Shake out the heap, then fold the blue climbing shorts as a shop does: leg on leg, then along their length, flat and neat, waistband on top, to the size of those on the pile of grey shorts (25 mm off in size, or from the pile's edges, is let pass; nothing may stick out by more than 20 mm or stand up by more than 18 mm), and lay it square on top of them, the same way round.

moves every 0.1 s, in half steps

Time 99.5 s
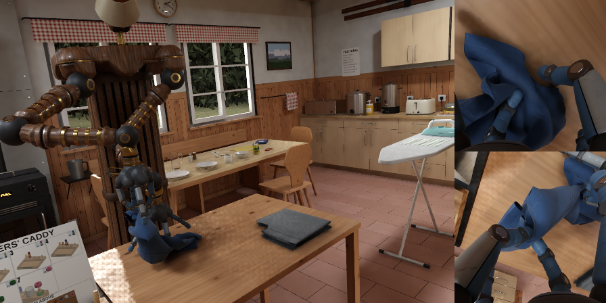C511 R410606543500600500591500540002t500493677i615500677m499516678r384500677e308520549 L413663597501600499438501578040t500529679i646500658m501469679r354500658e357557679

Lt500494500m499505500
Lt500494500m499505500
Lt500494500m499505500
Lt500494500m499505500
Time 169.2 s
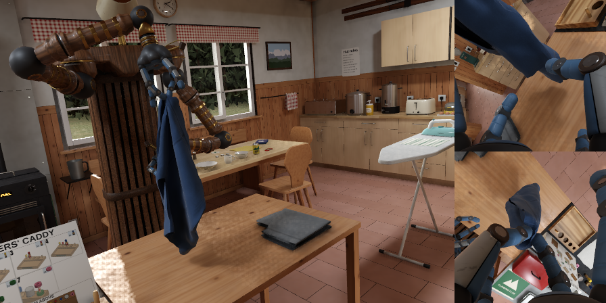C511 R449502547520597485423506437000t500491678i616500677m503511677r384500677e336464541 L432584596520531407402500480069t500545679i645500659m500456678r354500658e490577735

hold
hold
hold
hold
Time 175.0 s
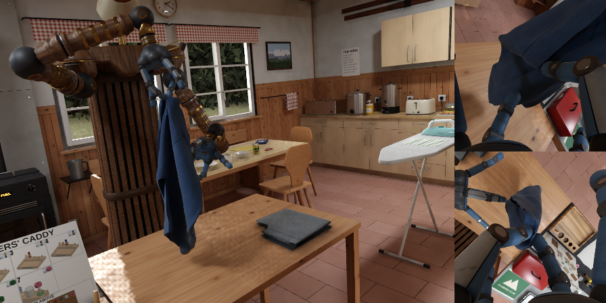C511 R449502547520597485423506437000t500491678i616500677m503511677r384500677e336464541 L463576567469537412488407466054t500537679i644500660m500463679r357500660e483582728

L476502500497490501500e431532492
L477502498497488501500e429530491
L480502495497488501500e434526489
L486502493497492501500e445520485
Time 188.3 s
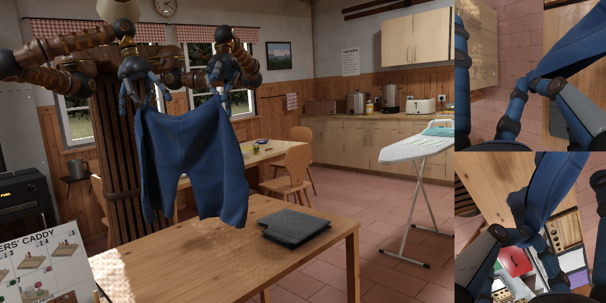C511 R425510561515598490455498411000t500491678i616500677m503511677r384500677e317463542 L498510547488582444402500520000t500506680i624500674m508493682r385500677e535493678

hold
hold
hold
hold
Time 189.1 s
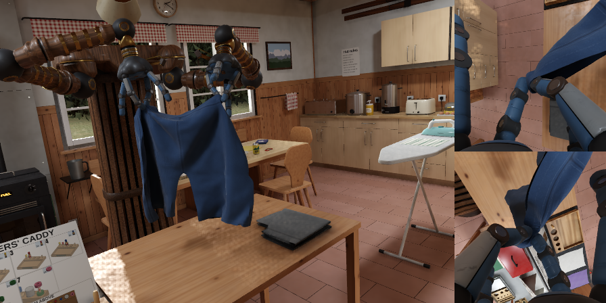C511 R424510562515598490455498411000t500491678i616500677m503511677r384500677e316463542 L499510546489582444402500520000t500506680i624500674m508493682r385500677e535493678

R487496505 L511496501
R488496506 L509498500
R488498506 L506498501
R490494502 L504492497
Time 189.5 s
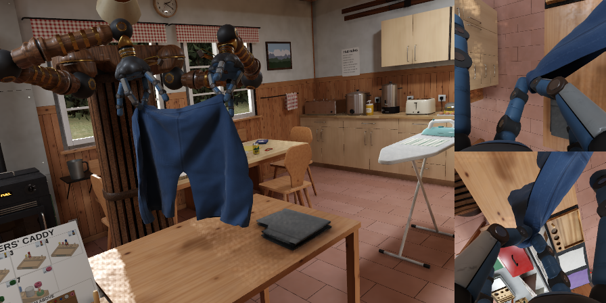C511 R422509562515598490455498411000t500491678i616500677m503511677r384500677e314464542 L501510546488582444402499520000t500506680i624500674m508493682r385500677e535493678

R489468481 L497468479
R487442458 L489442457
R484432446e489464510 L485430448e476446438
R487448458e485442517 L486446460499500497500e478454454
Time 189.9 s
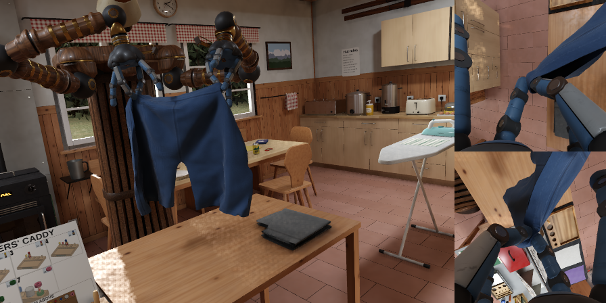C511 R420498553515598490455498411000t500491678i616500677m503511677r384500677e311459544 L499498536488582445402499520000t500506680i624500674m508493682r385500677e532485669

R502526528499500502500e502474505 L502526528e509522522
R520606598e530524488 L522608599e538592593
R531624612e542546482 L531624612e534606607
R524582580e533534487 L524586580e517572572
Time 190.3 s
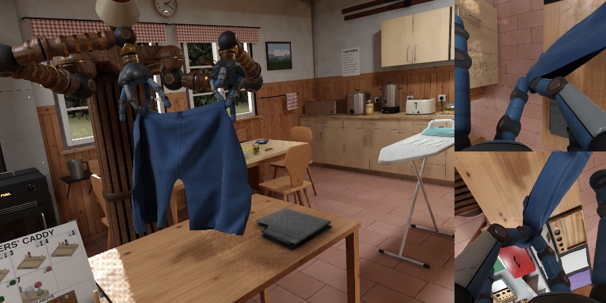C511 R424517569514599489455497411000t500491678i616500677m503511677r384500677e315459543 L503517552489582444402501519000t500506680i624500674m508493682r385500677e537497683

R499482497e496500500 L499486497e494490484
R475392422e470468512 L476394424e473420408
R462374393e466460515 L461372395e459402385
R465414415e480476510 L464410417e463430414
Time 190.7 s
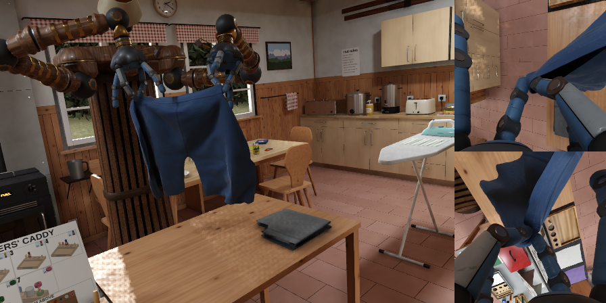C511 R420499554514599490455498411000t500491678i616500677m503511677r384500677e310454545 L499499538489582445402500520000t500506680i624500674m508493682r385500677e533486671

R497512505e506508496 L497512507e499512506
R528602595e536538484 L530604596e534588591
R538620620e544546481 L541626619e535606609
R529586589e535536488 L532592591e516578578
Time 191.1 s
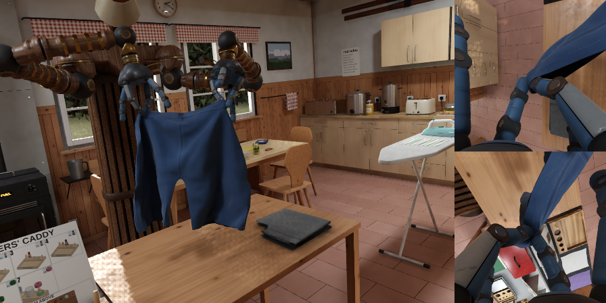C511 R424517569514599489455497411000t500491678i616500677m503511677r384500677e315459543 L503517552489582444402501519000t500506680i624500674m508493682r385500677e537497683

R501520521e502516496 L504524524e499520511
R480464462e479496503 L481464466e489474457
R472444442e477486507 L472442447e485456444
R477454456e487488505 L476452458e488464455
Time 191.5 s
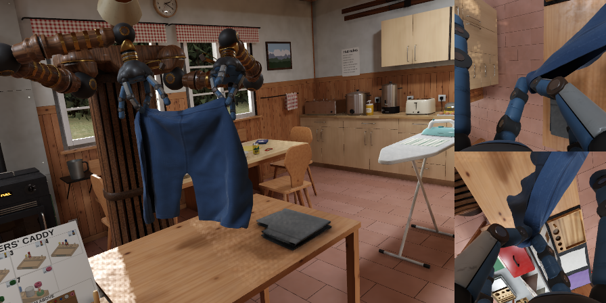C511 R422512563514599490455497411000t500491678i616500677m503511677r384500677e313458544 L501512547489582444402500520000t500506680i624500674m508493682r385500677e536495680

R492472483e499492502 L494470484e494482480
R506486505 L506488505
R509494513
hold
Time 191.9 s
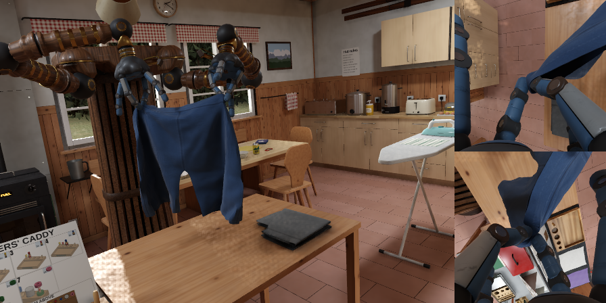C511 R422509563514599490455497411000t500491678i616500677m503511677r384500677e312457544 L501509546489582444402500520000t500506680i624500674m508493682r385500677e535492678

hold
hold
hold
hold
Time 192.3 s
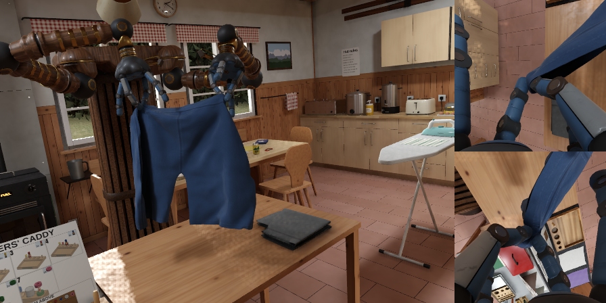C511 R422510562514599490455497411000t500491678i616500677m503511677r384500677e312457544 L501510546489582444402500520000t500506680i624500674m508493682r385500677e535492678

hold
hold
R501496507 L503498508
R502496505 L503498508
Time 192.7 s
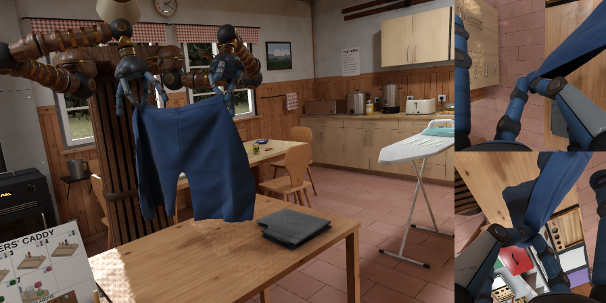C511 R422509562514599490455497411000t500491678i616500677m503511677r384500677e312457544 L501510546489582444402500520000t500506680i624500674m508493682r385500677e535492678

R500498504
hold
hold
hold
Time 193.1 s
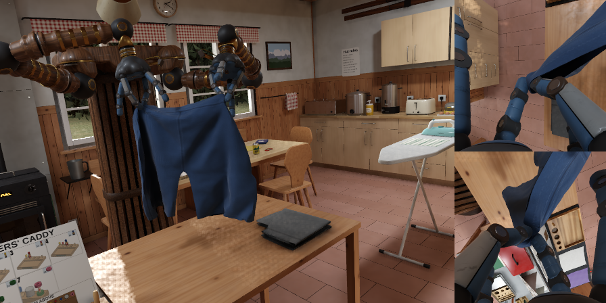C511 R422509562514599490455497411000t500491678i616500677m503511677r384500677e313457544 L501510546489582444402500520000t500506680i624500674m508493682r385500677e535492678

hold
hold
hold
hold
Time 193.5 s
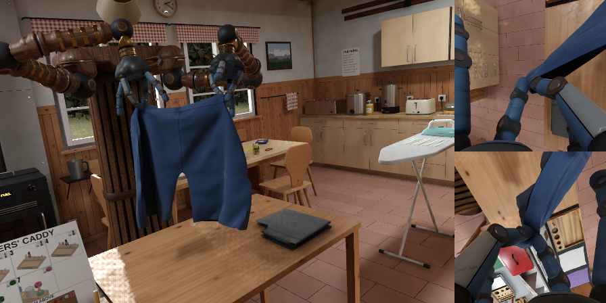C511 R422509563514599490455497411000t500491678i616500677m503511677r384500677e313457544 L501510546489582444402500520000t500506680i624500674m508493682r385500677e535492678

hold
hold
hold
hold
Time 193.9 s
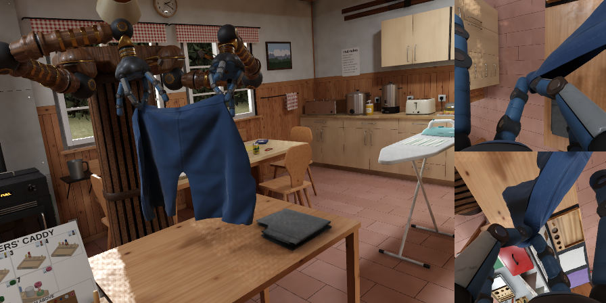C511 R422509562514599490455497411000t500491678i616500677m503511677r384500677e313457544 L501510546489582444402500520000t500506680i624500674m508493682r385500677e535492678

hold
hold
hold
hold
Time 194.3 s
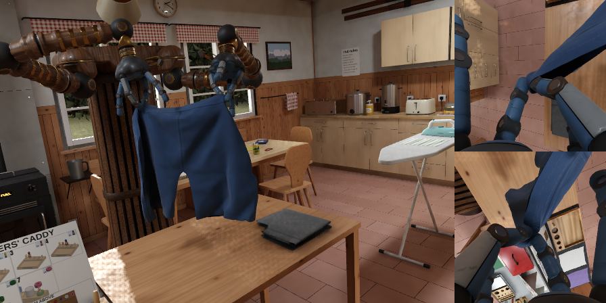C511 R422509563514599490455497411000t500491678i616500677m503511677r384500677e313457544 L501510546489582444402500520000t500506680i624500674m508493682r385500677e535492678

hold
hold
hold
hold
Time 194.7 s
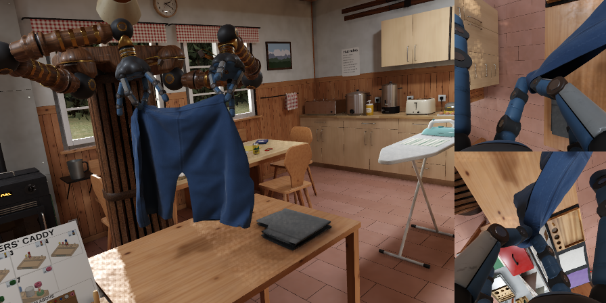C511 R422509562514599490455497411000t500491678i616500677m503511677r384500677e313457544 L501510546489582444402500520000t500506680i624500674m508493682r385500677e535492678

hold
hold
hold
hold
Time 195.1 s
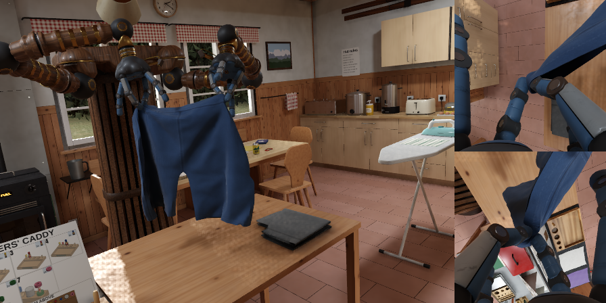C511 R422509563514599490455497411000t500491678i616500677m503511677r384500677e313457544 L501510546489582444402500520000t500506680i624500674m508493682r385500677e535492678

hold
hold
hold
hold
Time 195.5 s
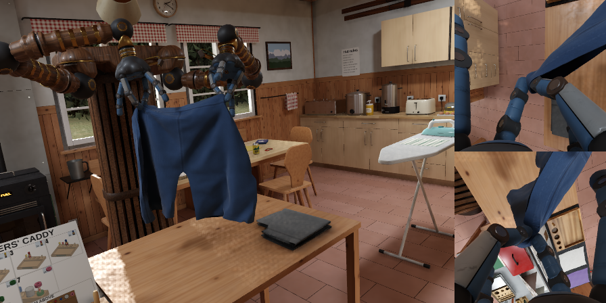C511 R422509562514599490455497411000t500491678i616500677m503511677r384500677e313457544 L501510546489582444402500520000t500506680i624500674m508493682r385500677e535492678

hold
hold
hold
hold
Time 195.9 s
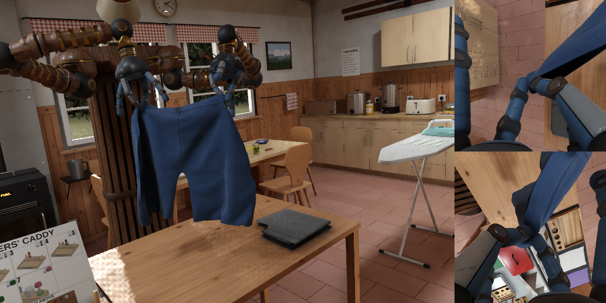C511 R422509562514599490455497411000t500491678i616500677m503511677r384500677e313457544 L501510546489582444402500520000t500506680i624500674m508493682r385500677e535492678

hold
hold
R498498504500494500500
R498498504499488502500
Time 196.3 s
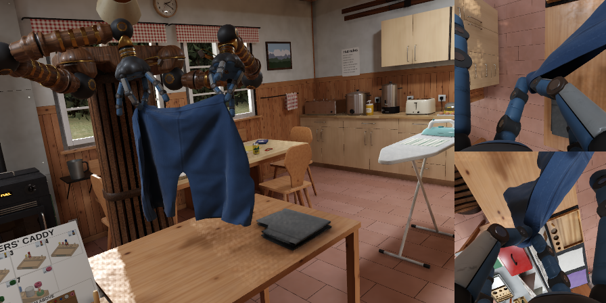C511 R422510563514599490458497409000t500491678i616500677m503511677r384500677e313457544 L501510546489582444402500520000t500506680i624500674m508493682r385500677e535492678

R496496503499482502500 L499496502
R496496503496476503500
R496498503496474503500
R498498504496474503500 L500498504
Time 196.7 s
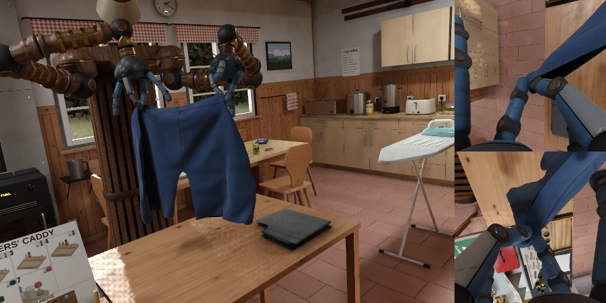C511 R422509563514599491475495403000t500491678i616500677m502511677r384500677e313459544 L501509546489582444402500520000t500506680i624500674m508493682r385500677e535492678

R496498503498476504500 L501498503
R496498503498476504500e505504498
R496498503496474503500
R496498503496474503500
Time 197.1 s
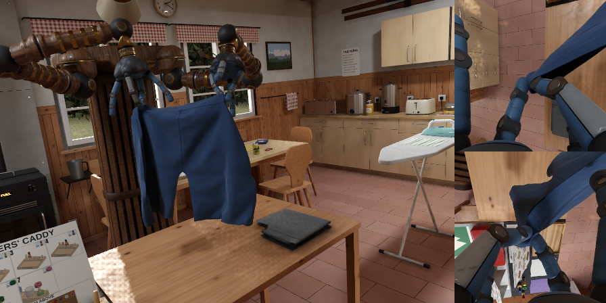C511 R422509563513599491494492400000t500491678i616500677m502511677r384500677e313460543 L502510546489582444402500520000t500506680i624500674m508493682r385500677e535492678

R496498505498476504500 L500498504
R496496503498476504500 L501498503
R498496504496476503500
R498498504496474503500
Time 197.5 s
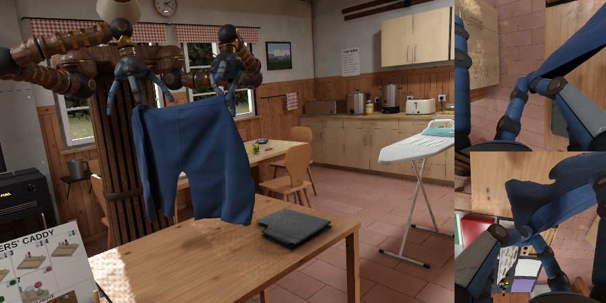C511 R421509563512599492514490401000t500491678i616500677m502511677r384500677e314462543 L502510546489582444402500520000t500506680i624500674m508493682r385500677e535493678

R496498503496474503500
R496498503498476504500e505502498 L501496503
R496498505498482504500
R496498505499486502500
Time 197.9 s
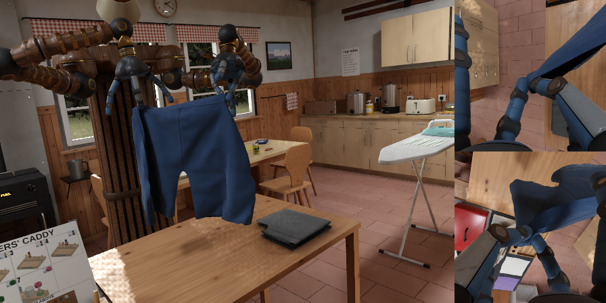C511 R421509563511599493530489405000t500491678i616500677m502511677r384500677e314462543 L502509546489582444402500520000t500506680i624500674m508493682r385500677e535492678

hold
hold
hold
hold
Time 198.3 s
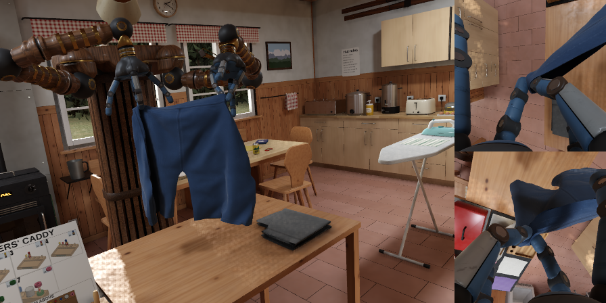C511 R421509563512599493532490406000t500491678i616500677m502511677r384500677e314463543 L502509546489582444402500520000t500506680i624500674m508493682r385500677e535492678

L496498503
L496498500
hold
hold
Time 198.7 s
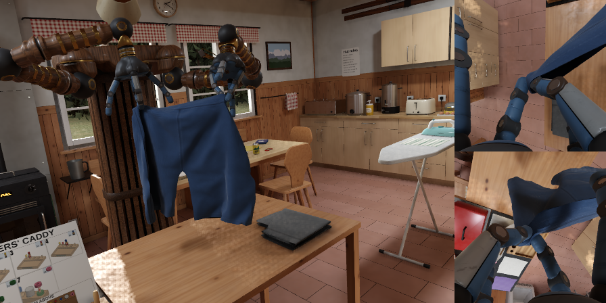C511 R421509563511599493532490406000t500491678i616500677m502511677r384500677e314462543 L502510546489582444402500520000t500506680i624500674m508493682r385500677e535492678

hold
hold
hold
hold
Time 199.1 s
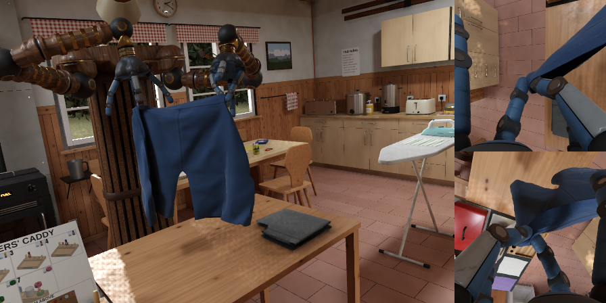C511 R421509563511599493532490406000t500491678i616500677m502511677r384500677e314462543 L502510546489582444402500520000t500506680i624500674m508493682r385500677e535492678

hold
hold
hold
hold
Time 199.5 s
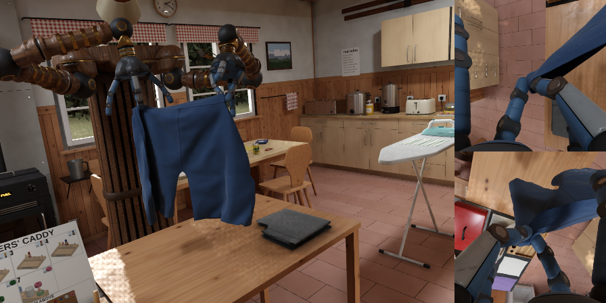C511 R421509563511599493532490406000t500491678i616500677m502511677r384500677e314462543 L502510546489582444402500520000t500506680i624500674m508493682r385500677e535492678

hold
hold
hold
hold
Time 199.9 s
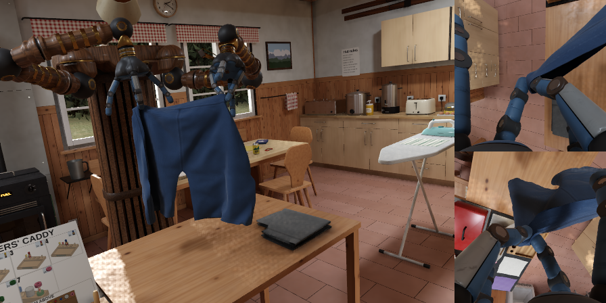C511 R421509563511599493532490406000t500491678i616500677m502511677r384500677e314462543 L502510546489582444402500520000t500506680i624500674m508493682r385500677e535492678

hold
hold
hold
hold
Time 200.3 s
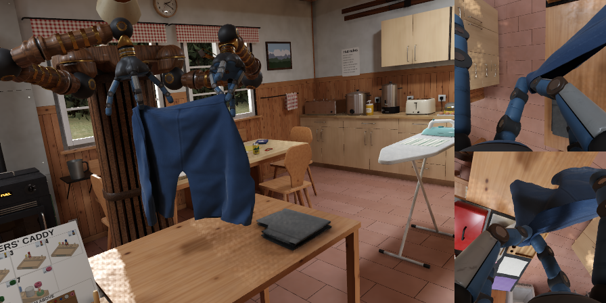C511 R421509563511599493532490406000t500491678i616500677m502511677r384500677e314462543 L502510546489582444402500520000t500506680i624500674m508493682r385500677e535492678

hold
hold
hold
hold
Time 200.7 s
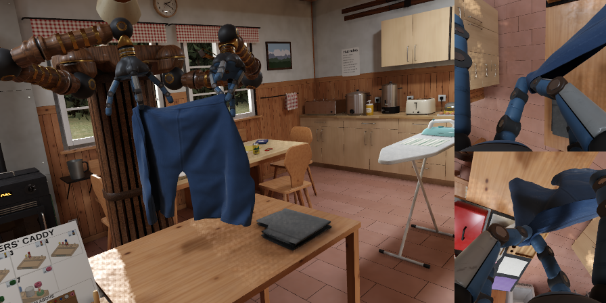C511 R421509563511599493532490406000t500491678i616500677m502511677r384500677e314462543 L502510546489582444402500520000t500506680i624500674m508493682r385500677e535492678

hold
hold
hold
R492498503499502502500 L492498498500502500500
